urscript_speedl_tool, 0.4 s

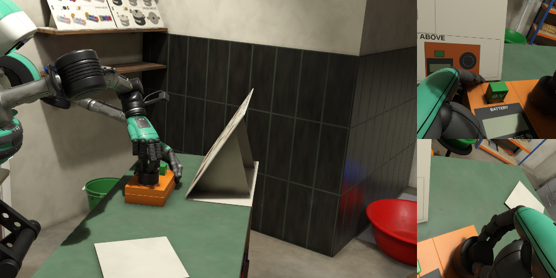R -140 468 1371, 1 100 1, 51 0 -86, 27, tips 15 26 124, 25 67 125, 7 67 125, -10 43 56, -22 42 51. L -123 530 1473, -9 64 -76, -99 2 13, 96, tips 16 15 121, 21 -108 123, 4 -105 126, -12 -105 123, -28 -98 106. Base. Camera 572, 2 27 96, 100 -6 0

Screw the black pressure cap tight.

speedl(in_tool([-0.002, 0.002, 0.000, -0.01, 0.00, 0.87]), a=5) # right
rq_move(223) # right
set_thumb([0.003, 0.001, 0.002]) # right
set_index([0.000, 0.000, 0.000]) # right
set_middle([0.000, 0.000, 0.000]) # right
set_ring([0.000, 0.000, 0.000]) # right
set_little([0.000, 0.000, 0.000]) # right
speedl(in_tool([0.000, 0.000, 0.000, 0.00, 0.00, 0.00]), a=5) # left
rq_move(11) # left
set_thumb([0.000, 0.000, 0.000]) # left
set_index([0.000, 0.003, 0.000]) # left
set_middle([0.000, 0.000, 0.000]) # left
set_ring([0.000, 0.000, 0.000]) # left
set_little([0.000, 0.000, 0.000]) # left
set_base([0.000, 0.000, 0.000])
